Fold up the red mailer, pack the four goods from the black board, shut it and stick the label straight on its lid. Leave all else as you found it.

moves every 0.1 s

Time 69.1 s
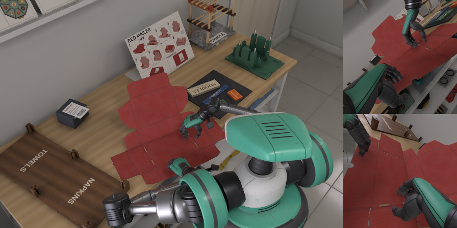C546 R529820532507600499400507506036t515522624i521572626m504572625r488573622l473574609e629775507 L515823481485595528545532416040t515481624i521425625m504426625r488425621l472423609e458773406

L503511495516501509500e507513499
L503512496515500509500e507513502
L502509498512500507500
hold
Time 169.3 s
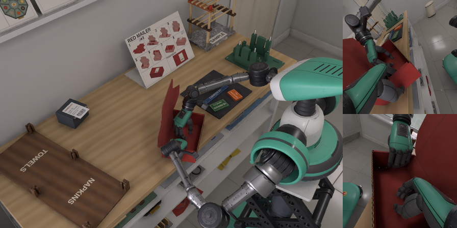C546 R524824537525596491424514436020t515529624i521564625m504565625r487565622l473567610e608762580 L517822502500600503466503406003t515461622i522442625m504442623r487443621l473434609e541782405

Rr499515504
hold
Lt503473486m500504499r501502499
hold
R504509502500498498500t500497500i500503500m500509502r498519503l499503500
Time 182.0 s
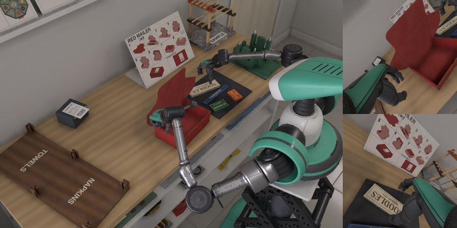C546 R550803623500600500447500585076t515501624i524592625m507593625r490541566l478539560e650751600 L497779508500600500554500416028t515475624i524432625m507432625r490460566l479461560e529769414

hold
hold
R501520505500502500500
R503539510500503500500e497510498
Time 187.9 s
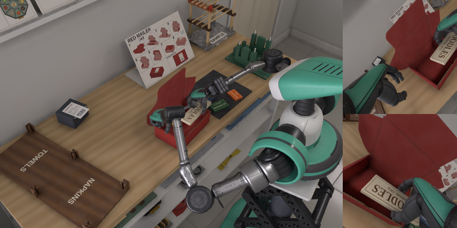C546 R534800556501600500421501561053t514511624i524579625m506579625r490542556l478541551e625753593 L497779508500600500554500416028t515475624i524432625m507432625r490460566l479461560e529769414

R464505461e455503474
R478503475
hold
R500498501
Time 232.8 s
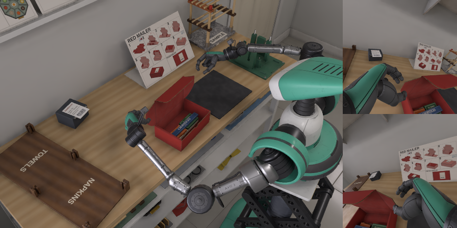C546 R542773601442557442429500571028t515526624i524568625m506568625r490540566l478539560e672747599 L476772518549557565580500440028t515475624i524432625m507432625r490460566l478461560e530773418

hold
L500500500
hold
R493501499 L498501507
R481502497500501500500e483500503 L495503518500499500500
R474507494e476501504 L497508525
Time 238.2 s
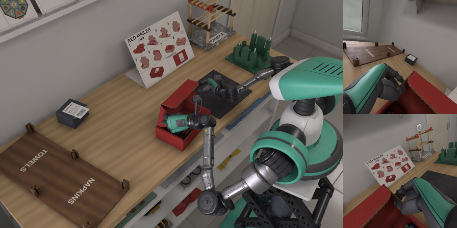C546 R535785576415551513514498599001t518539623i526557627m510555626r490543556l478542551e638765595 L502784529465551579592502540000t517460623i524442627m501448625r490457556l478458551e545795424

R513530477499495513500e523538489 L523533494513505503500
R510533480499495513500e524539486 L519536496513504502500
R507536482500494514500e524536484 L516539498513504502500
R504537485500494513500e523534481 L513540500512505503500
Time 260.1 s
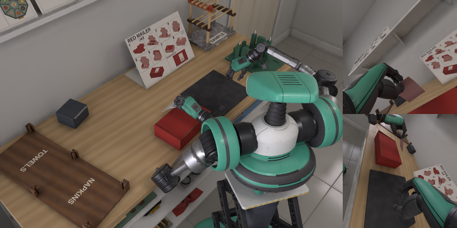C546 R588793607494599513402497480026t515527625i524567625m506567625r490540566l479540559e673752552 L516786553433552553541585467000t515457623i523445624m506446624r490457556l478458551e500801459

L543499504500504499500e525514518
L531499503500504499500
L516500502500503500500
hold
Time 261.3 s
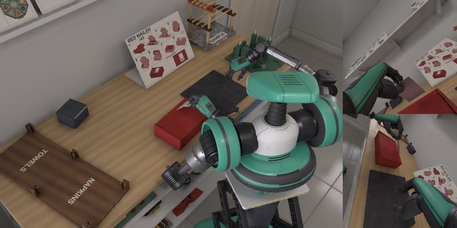C546 R587793607494599513402497479026t515527625i524567625m506567625r490540566l479540559e673752552 L530786555436553557539585465000t515457623i523445624m506446624r490457556l478458551e509806464

L502500503 B499497507
L502499504500502500500 B499497508
L503499504500502500500 B499497510
L504499504500502500500 B500496511
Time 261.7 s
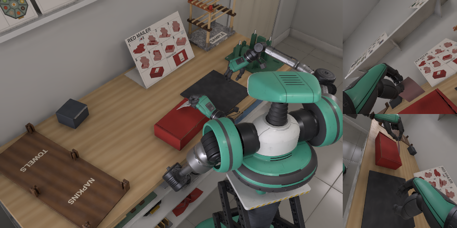C546 R585793607494599513403497476026t515527625i524567625m506567625r490540566l479540559e672752554 L530785555437553557539585465000t515457623i523445624m506446624r490457556l478458551e510805462

L504501505500503499500 B500495513
L504500506500503499500 B499495514
L504500507500503500500 B499495515
L504499506500503500500 B499494516
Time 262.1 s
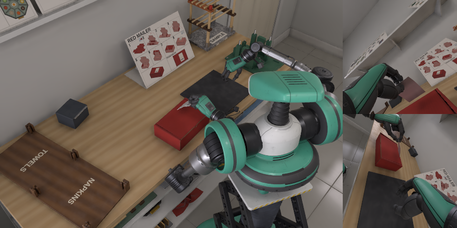C546 R581793607493599513404497473026t515527625i524567625m506567625r490540566l479540559e670752557 L530786555437553557540585465000t515457623i523445624m506446624r490457556l478458551e512805460

L505500506500504500500 B499494517
L506500508500504500500 B499494518
L506500508500504500500 B499493519
L506500508500504500500 B499492520
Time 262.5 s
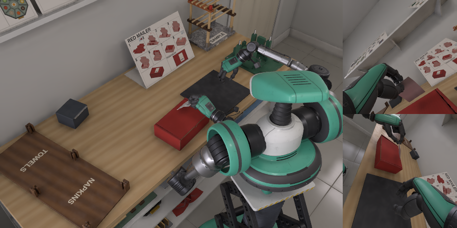C546 R576793606493599512405497468026t515527625i524567625m506567625r490540566l479540559e668752561 L530786555437553557540585465000t515457623i523445624m506446624r490457556l478458551e515805457

L506499508500504500500 B499492520
L507499509500505500500 B499492521
L507500510500505500500 B499492522
L507500509500505500500 B499492523
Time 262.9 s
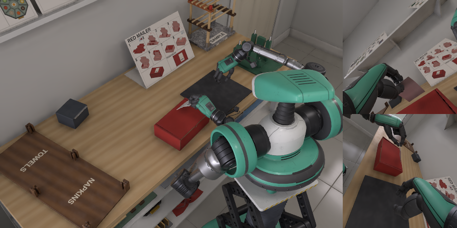C546 R570793605492599512408497462026t515527625i524567625m506567625r490540566l479540559e665752566 L530786555437553557539585464000t515457623i523445624m506446624r490457556l478458551e519805454

L507500509500505500500 B499492524
L507500510500505500500 B499491524
L507499510500505500500e497498506 B499491524
L508499511500505500500e497497506 B499491525
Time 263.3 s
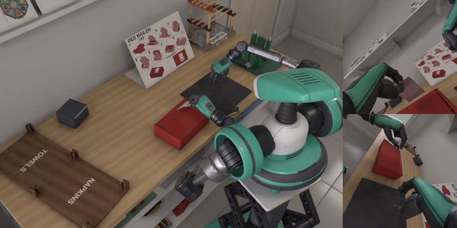C546 R564793603491599511410497456026t515527625i524567625m506567625r490540566l479540559e661752571 L530786555437553557539585464000t515457623i523445624m506446624r490457556l478458551e523805451

L508500511500506500500e498498505 B498491526
L507500510500506500500 B498490526
L508500510500505500500 B499491526
L508499510500505500500t498491496i500505498m500503499 B499491526
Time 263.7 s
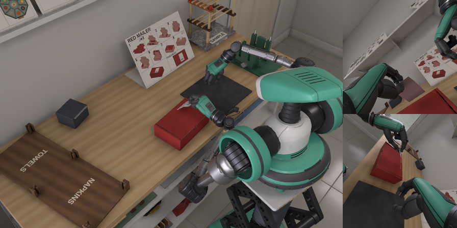C546 R557793600490599511414497449026t515527625i524567625m506567625r490540566l479540559e656752576 L530785555437553557539585464000t515457623i523445624m506446624r490457556l478458551e527804448

L508500511500506500500 B499491526
L507500511500506500500 B499490526
L508499511501505500500 B499490525
L508500511500505500500 B498490525
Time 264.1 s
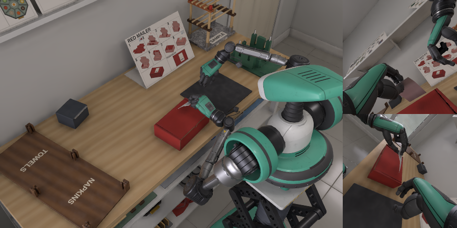C546 R550793598490599510418497443026t515527625i524567625m506567625r490540566l479540559e651752580 L530786556437553557539585464000t514457623i524446624m506445625r490457556l478458551e532804445

L508500510500506500500 B498491525
L507500509500506499500 B499491525
L507499509500505499500 B499491525
L507499510500505500500 B499491525
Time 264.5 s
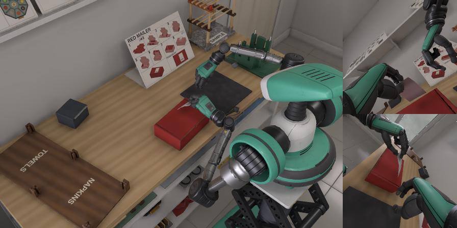C546 R544793594489599509423497437026t515527625i524567625m506567625r490540566l479540559e646752584 L530786555438553557539585464000t514457623i524446624m506445625r490457556l478458551e537804443

L507500510500505500500e497497505 B499492524
L507500510500505500500e496497505 B499492523
L507500509500504500500 B499492522
L507500508500504500500 B499492522
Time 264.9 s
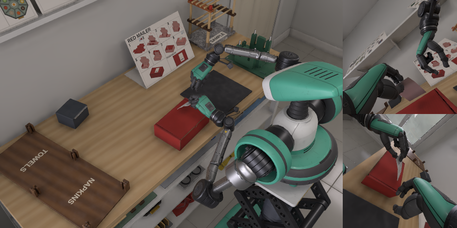C546 R539793591488599508427497432026t515527625i524567625m506567625r490540566l479540559e641752588 L530786555437553557539585464000t514457623i524446624m506445625r490457556l478458551e541803441

L506499509500505500500 B499492521
L506499509500505500500 B499492520
L506499508501504500500 B499493519
L506500507500503500500 B499494518
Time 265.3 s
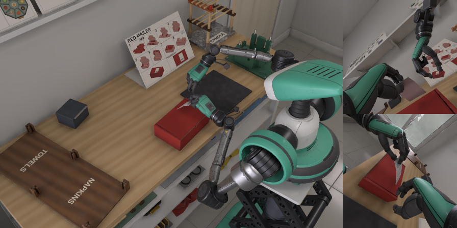C546 R534793588488599507431497427026t515527625i524567625m506567625r490540566l479540559e636752591 L531785556438553557539585464000t514457623i524446624m506445625r490457556l478458551e545803440

L505500506500503500500 B499494517
L504500506500504500500t499491497m500504498 B499494516
L504500506500504500500 B499494515
L504500506500503500500 B499495514
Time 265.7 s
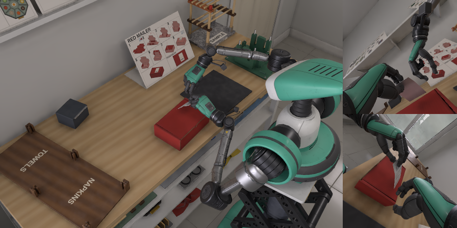C546 R531793585487599507435497424026t515527625i524567625m506567625r490540566l479540559e632752593 L530786555438553557539585464000t514457623i524446624m506445625r490457556l478458551e548803438

L504499505500502500500 B499495513
L503499504500502500500 B499496511
L503500504500502500500 B500496510
L503500504500502500500 B500497509
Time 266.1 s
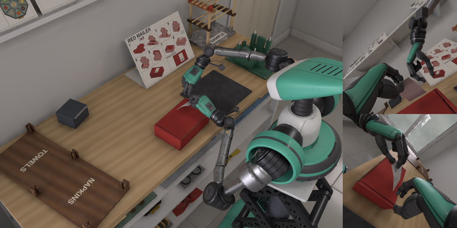C546 R528793582487599506437497422026t515527625i524567625m506567625r490540566l479540559e630752594 L530786555437553557539585464000t514456623i524446624m506445625r490457556l478458551e551803438

L503500503500502500500 B500497508
L502499502 B499498506
L502499501 B500498505
L501499501500501500500 B500499504
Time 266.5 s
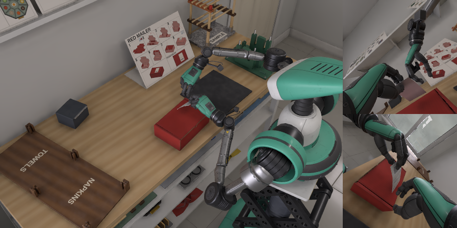C546 R527793581487599506439497421026t515527625i524567625m506567625r490540566l479540559e628752595 L530785555437553557539585464000t514456623i524446624m506445625r490457556l478458551e552803438

L501500501
hold
Lt500491497m499505498
hold
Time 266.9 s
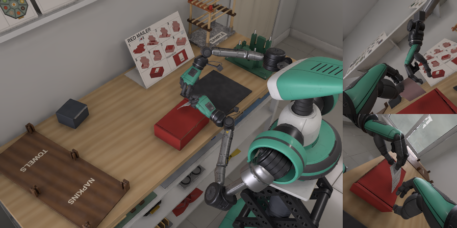C546 R526793581487599506439497421026t515527625i524567625m506567625r490540566l479540559e628752595 L530786555437553557539585464000t514456623i524446624m506445625r490457556l478458551e552803438

hold
L498501499500496500500
L495503499500493500500
L495504499500491500500
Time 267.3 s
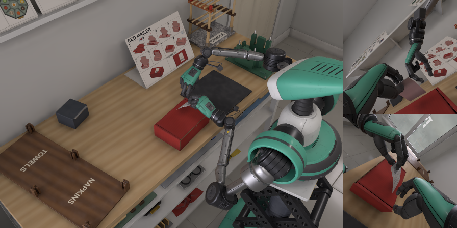C546 R526793581487599506439497421026t515527625i524567625m506567625r490540566l479540559e628752595 L529786555435553554541585466000t514456623i524446624m506445625r490457556l478458551e553804439

L495506498500492500500
L498514498500495500500
R498500496 L500524498
R489502479500502500500 L505528496
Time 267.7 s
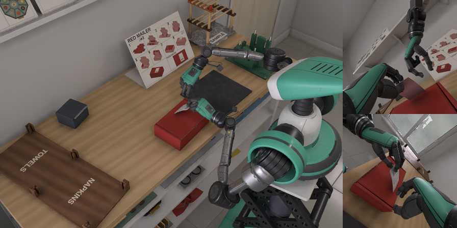C546 R526793581487599506439497421026t515527625i524567626m506567625r490540566l479540559e627752595 L528792554431553549543585469000t514456623i524446624m506445625r490457556l478458551e556805440

R480505460500504500500 L508526493e505503490
R477512454500504500500 L509521492e504502491
R479518460500504501500 L506515494e503502494
R488524476 L504508497
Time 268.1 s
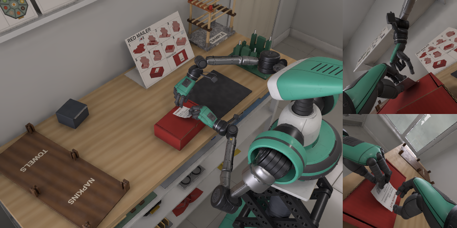C546 R518798564488599507435497424026t515527625i524567625m506567625r490540566l479540559e620754591 L531801552431553549543585469000t514456623i524446624m506445625r490457556l478458551e558806436

R496524492
R501518500
R501511501500500500500
R500507500
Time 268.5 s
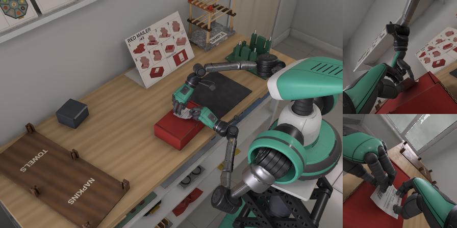C546 R517805562487599507434497425026t515527625i524567625m506567625r490540566l479540559e619757590 L532802552431553549543585469000t514456623i524446624m506445625r490457556l478458551e559807436

R500508500 Lt501493497i499504499
Lt500497499i500501499m500501499
Lt500501500i500499500m500499500
R500508501 Lm500498500
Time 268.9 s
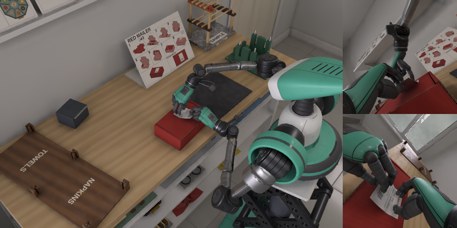C546 R517805562487599507434497425026t515526624i524567626m506567625r490540566l479540559e619758589 L532802551431553549543585469000t515457624i524445624m506444625r490457556l478458551e559807436

Ri500501500 Lt500502500i500498500m500498500
Lt500502500i500497500m500497500
Lt500507500i500495500m500495500r500501501l500501501
Rt501500500 Lt500509500i500496501m500497500r500501502
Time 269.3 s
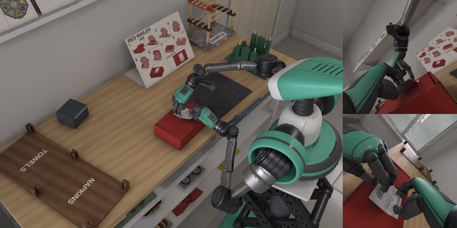C546 R517805562487599507434497425026t514526624i523567625m506567625r490540566l479540559e619758589 L532802551431553549543585469004t515461624i524442624m506441625r490457556l478458551e559807436

Lt500510500m500498500r500502506l500501504
Lt500507500r500501504l501503505
Ri501501500 L501500499t500505500m501499500r500503504l501502506
L509500492t500502500r500501505
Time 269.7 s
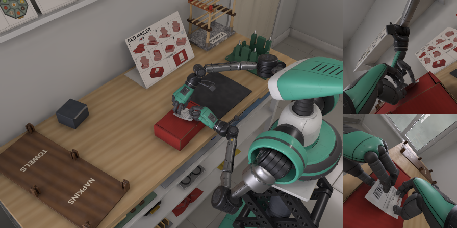C546 R517805562487599507434497425026t515526624i524567625m506567625r490540566l479540559e619758589 L532802551431553549543585469017t515471624i524439625m506439625r490459561l478461556e559807436

L519499485l500499503
L528497479t499499500l500500502
R502508500 L527496475500501500500t498503499i500495500m500496500
R507508497t497497501 L503494467497505498500t498506499i500492500m500492500r500500501e489490462
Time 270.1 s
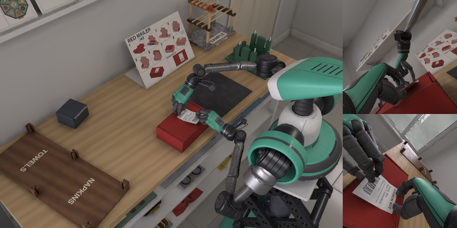C546 R517805561487599507434497425023t517529623i524567625m506567625r490540566l479540559e619758589 L541801543431553549543585469018t515472624i524439625m507438625r490460565l478461559e562808430

R513508492i500501501 L473492463495510495500t500505500e470473446
R516508488t500495502i500501501 L454489464493513494500t500502500e462458441
R518507487i500501501 L449488469493514494500e464449446
R520507486t504496502 L448487474493514495500t500499500e468444453
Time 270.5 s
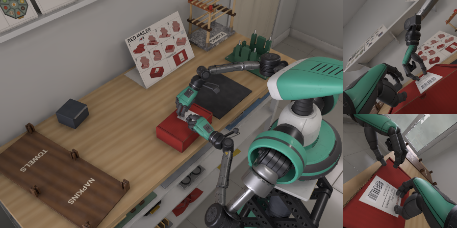C546 R522806557486599507434496425025t511527624i523567625m506567625r490540566l479540559e624758592 L526798530444562555542578455030t515476624i524431625m507431625r490460566l478461560e548793407

R520507487t505502500i500498500m500497500 L447488477494514494500e474442459
R519507487t505507500i500494500m500495500e512499506 L446487478494514494500e481442466
R517507488t504509500m500495500e511498505 L447488478493513494500e486446474
R511507492i501495500m500495500 L455490481493513494500
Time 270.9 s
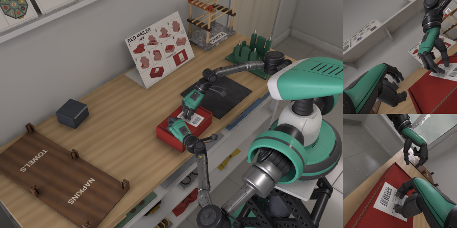C546 R529806552486599507434496425016t511531625i523562625m506563625r490540566l479540559e629757594 L505793521461571558537570439030t515476624i524431625m507431625r490460566l478461560e539769393

Rt504506500i501495500m500495500 L467492486494513494500
R503506499m500495500 L482494493497508496500
R502506500t505508498i500498499m500498499r500500499 L493497498
R496506505t504512496i499495498m500496497r500500497l500500498
